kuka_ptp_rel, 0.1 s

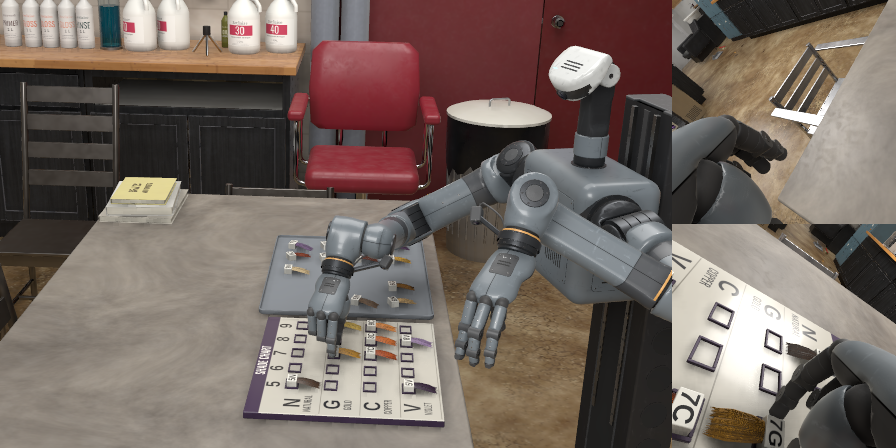R joints 46 33 -47 105 53 -67 10, 572 36 794, 2 3 -100, 56 83 4, 12, tips 16 27 123, 25 65 124, 6 45 63, -14 43 57. L joints -11 82 35 134 64 -104 72, 434 442 1003, 0 0 -100, -71 -70 0, 96, tips 17 13 122, 29 -106 123, 6 -107 125, -18 -107 121. Torso joints 508. Base. Camera 944 1600 1633, -22 -91 -34, -97 22 2

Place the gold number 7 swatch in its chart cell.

R: PTP_REL {A1 0.13, A2 0.08, A3 0.15, A4 0.21, A5 0.14, A6 -0.24, A7 0.10}
R: GRIP(13.4)
R: SET_thumb({thumb_x -0.1, thumb_y -0.9, thumb_z -0.1})
R: SET_index({index_x 0.1, index_y 1.0, index_z 0.0})
L: PTP_REL {A1 -0.01, A2 -0.03, A3 0.06, A4 0.06, A5 0.01, A6 -0.06, A7 0.01}
